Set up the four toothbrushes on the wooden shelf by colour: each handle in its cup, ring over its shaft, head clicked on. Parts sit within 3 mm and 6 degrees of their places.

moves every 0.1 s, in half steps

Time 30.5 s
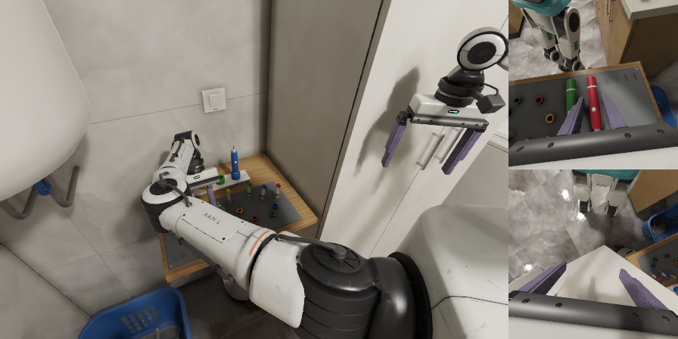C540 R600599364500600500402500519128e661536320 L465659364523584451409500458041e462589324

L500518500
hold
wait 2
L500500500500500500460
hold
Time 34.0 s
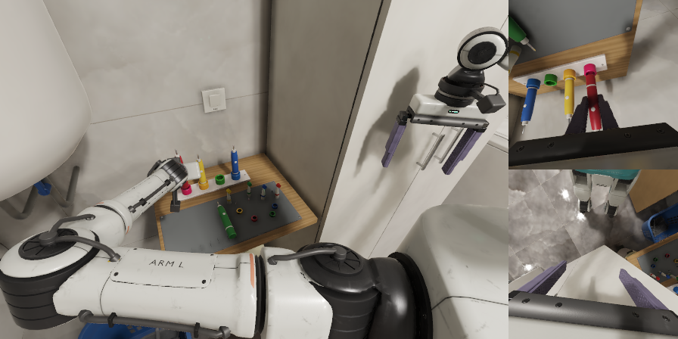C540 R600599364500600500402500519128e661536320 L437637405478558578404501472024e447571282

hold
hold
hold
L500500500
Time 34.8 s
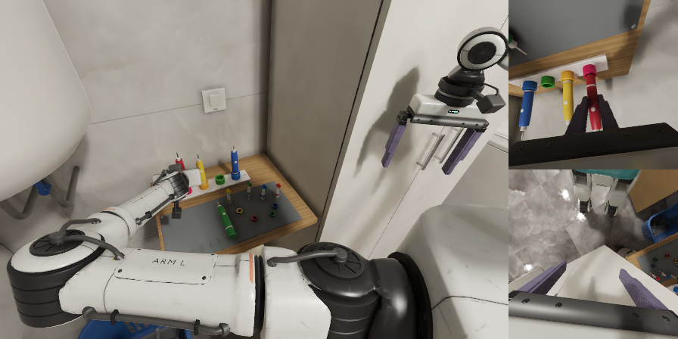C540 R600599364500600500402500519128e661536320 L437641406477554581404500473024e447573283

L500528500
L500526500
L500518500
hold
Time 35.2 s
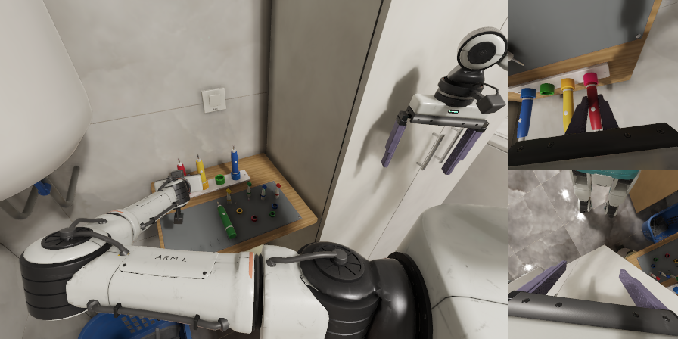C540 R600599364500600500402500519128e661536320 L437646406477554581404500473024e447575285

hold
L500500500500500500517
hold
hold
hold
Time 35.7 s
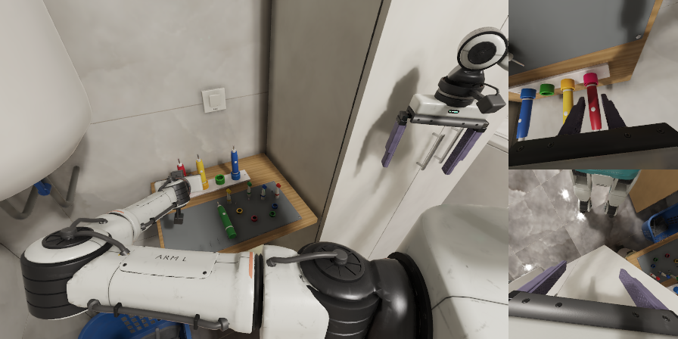C540 R600599364500600500402500519128e661536320 L437646406477554581404500473041e447575285

L501500497
L504490483
L508480469498498501500
L511480462490498497500
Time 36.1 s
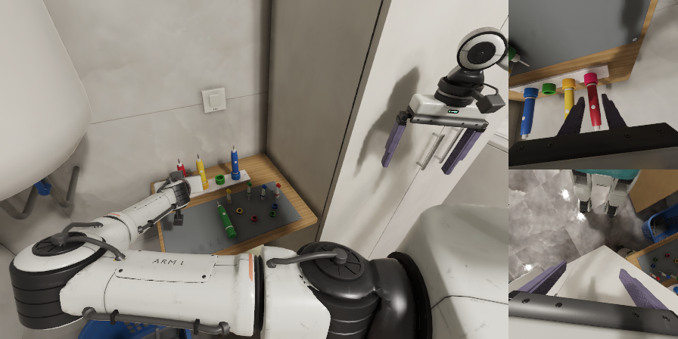C540 R600599364500600500402500519128e661536320 L438644403477554581404499473041e447573282

L514486465483498494500
L519496471475498490500
L526506473470498488500
L531510473467498487500
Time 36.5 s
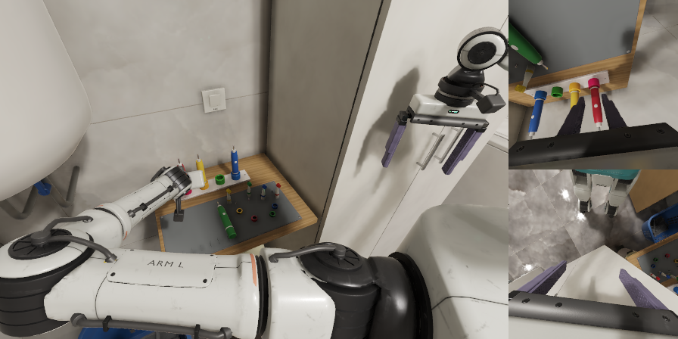C540 R600599364500600500402500519128e661536320 L442643396479569569404501471041e447567280

L533510475467498487500
L534512476465498487500
L532512477465496487500
L532512477467496487500
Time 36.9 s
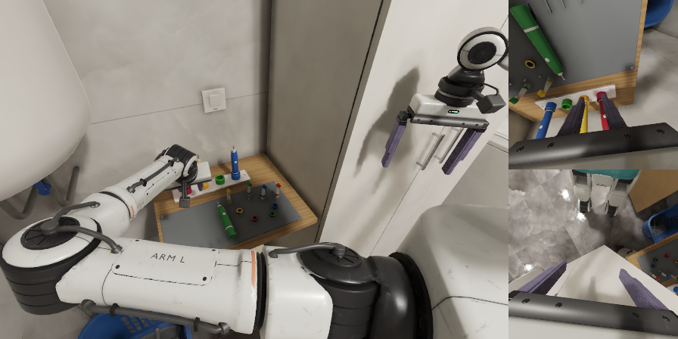C540 R600599364500600500402500519128e661536320 L449645390486586548405502469041e447569285

L531510475467496487500
L531510475467498487500
L532510477468498489500
L532510477466496489500
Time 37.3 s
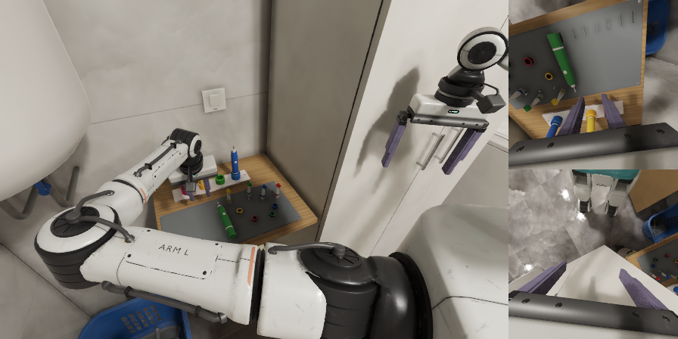C540 R600599364500600500402500519128e661536320 L456647385494597525406503466041e448574294

L532508477465496487500
L532508477465498487500
L532508477468498489500
L531510475468496489500
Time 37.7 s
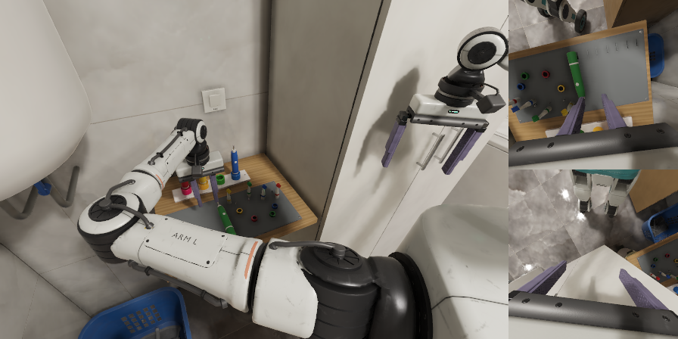C540 R600599364500600500402500519128e661536320 L464649380504600499407503463041e451580306

L531508475466496489500
L533508479465498487500
L533508479467498487500
L532508477468496489500
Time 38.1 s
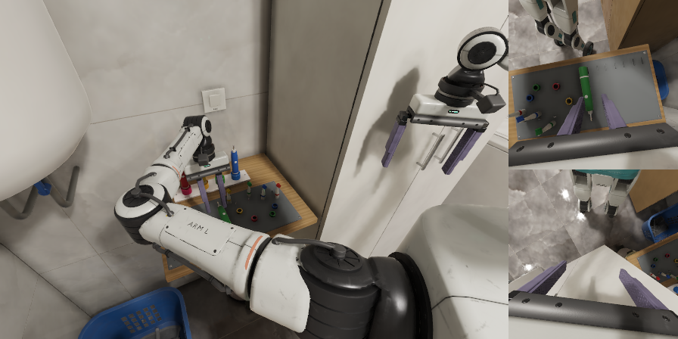C540 R600599364500600500402500519128e661536320 L471651375514595474408502460041e457586317

L530510478466496489500
L528512483468498489500
L522512485473498491500
L512506491485500495500
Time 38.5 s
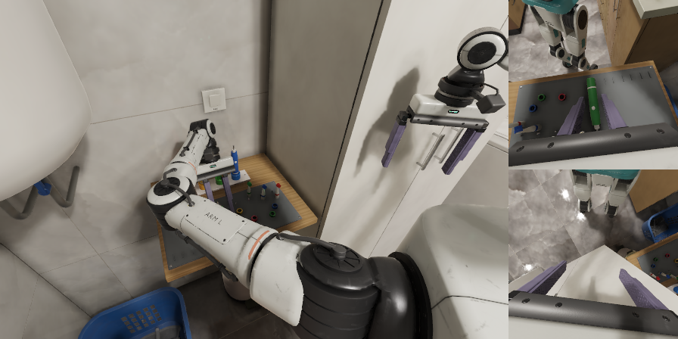C540 R600599364500600500402500519128e661536320 L477653370522585452409500458041e464591327

L503502497496500500500
hold
hold
L500516500
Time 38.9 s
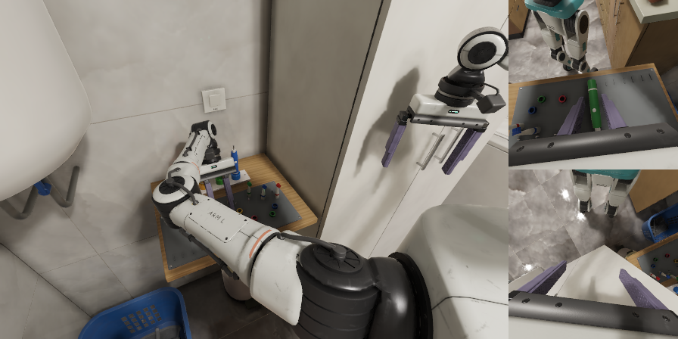C540 R600599364500600500402500519128e661536320 L478653370523584451409500458041e465591328

L500532500
L500536500
L500530500
L500518500
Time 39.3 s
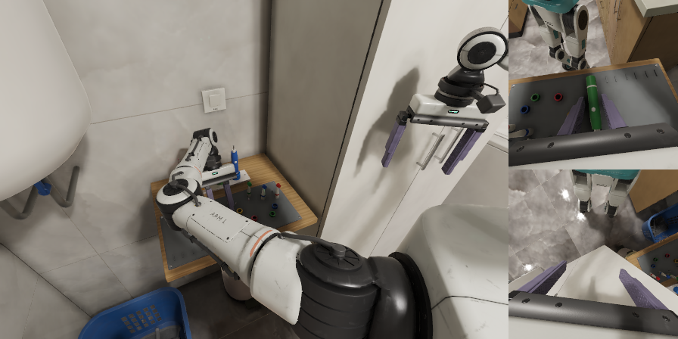C540 R600599364500600500402500519128e661536320 L478660370523584451409500458041e466593329

L500506500
hold
hold
L500500500500500500460
hold
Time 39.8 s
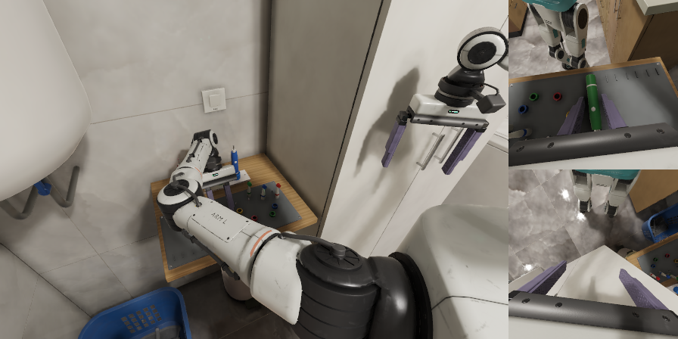C540 R600599364500600500402500519128e661536320 L478661370523584451409500458038e466594329

hold
hold
hold
hold
L500490500503500501500
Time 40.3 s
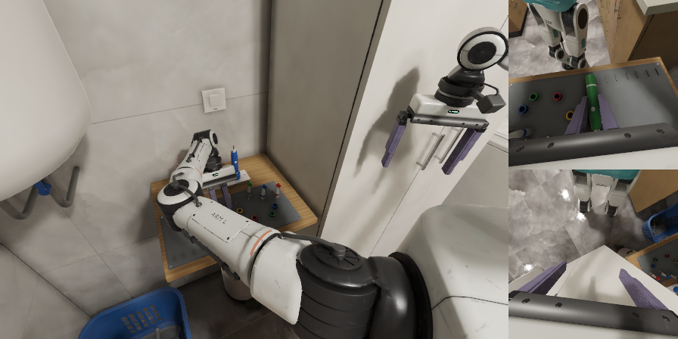C540 R600599364500600500402500519128e661536320 L478661370522584451409499458024e466594329

L499472503507500502500e482478486
L498456505515502505500
L497448510525502510500
L496446512532502511500
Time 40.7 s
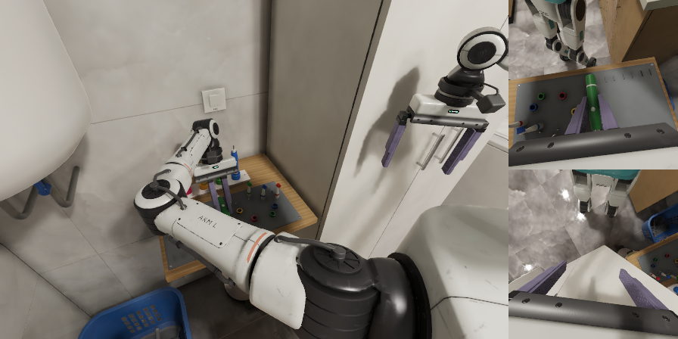C540 R600599364500600500402500519128e661536320 L477651372516592464409500459024e460588322

L495446515534502511500
L494448519534502511500
L494448524533502513500
L495448527533502513500
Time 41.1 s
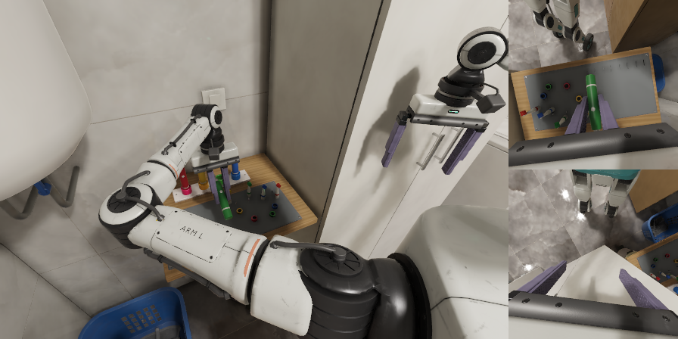C540 R600599364500600500402500519128e661536320 L476640376506599490408502461024e453582312

L494448534533502513500
L491452540534502511500
L491456544534504511500
L491462550533504513500
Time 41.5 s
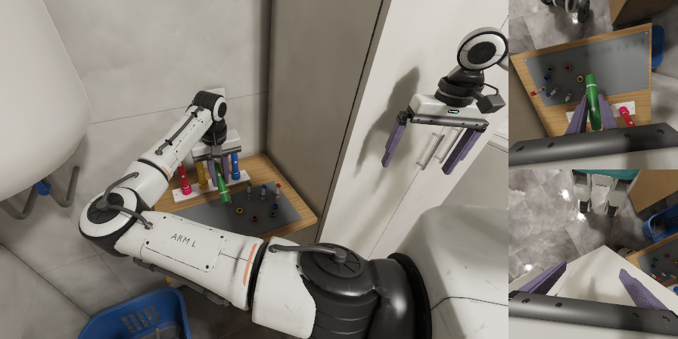C540 R600599364500600500402500519128e661536320 L474629385497599516407503464024e451578306

L490470557533502513500
L489480560535502513500
L487488563535502513500
L487498563535502513500
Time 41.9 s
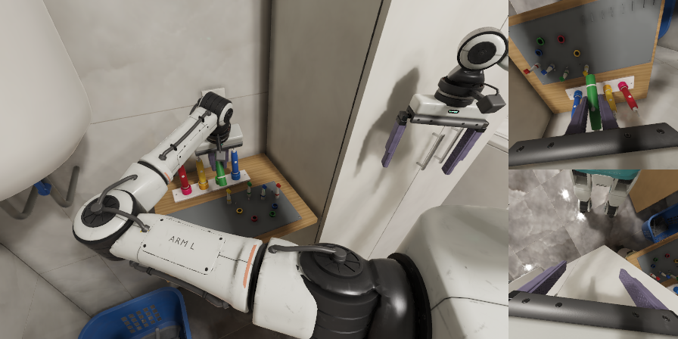C540 R600599364500600500402500519128e661536320 L471625399487590541406503466024e450578304

L487510563535502513500
L488516558535502514500
L486522554535502514500
L487528550535502513500
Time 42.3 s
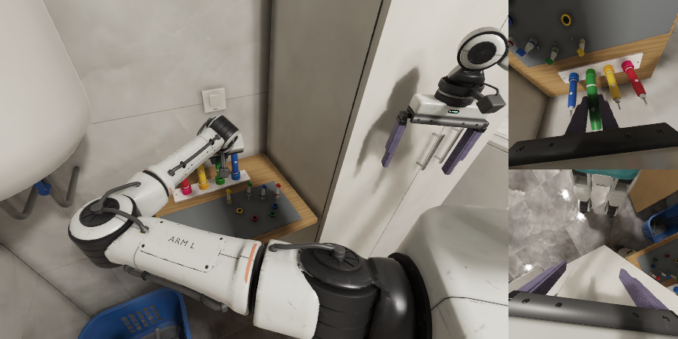C540 R600599364500600500402500519128e661536320 L468629412479575563405501468024e450578302

L488534543535504513500
L490536536533504513500
L491534527528502511500
L496526517520500507500
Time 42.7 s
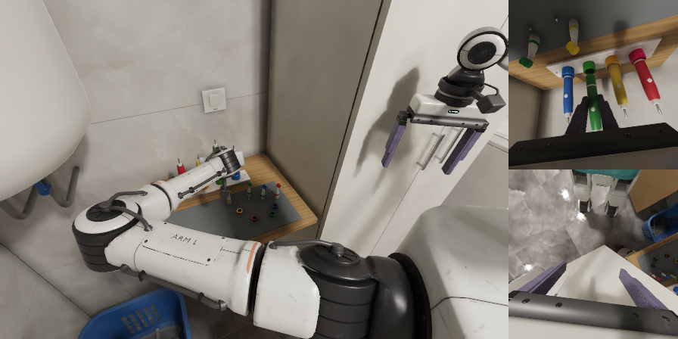C540 R600599364500600500402500519128e661536320 L466637419475556579405500470024e450579301

L498512507
L498502501
L497500499500500500500
hold
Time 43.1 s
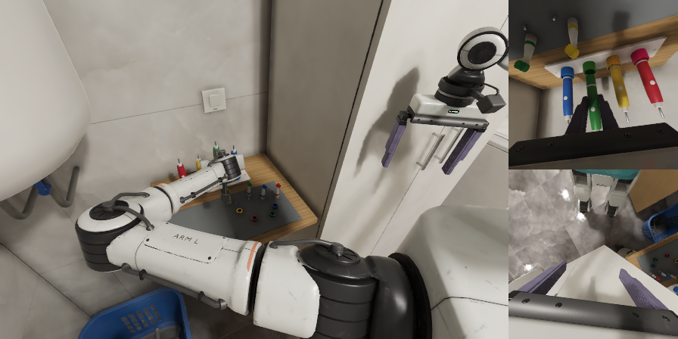C540 R600599364500600500402500519128e661536320 L466638420475554580405500470024e450580302

hold
hold
L500512500500502500500
L500524500500504500500
L500528500
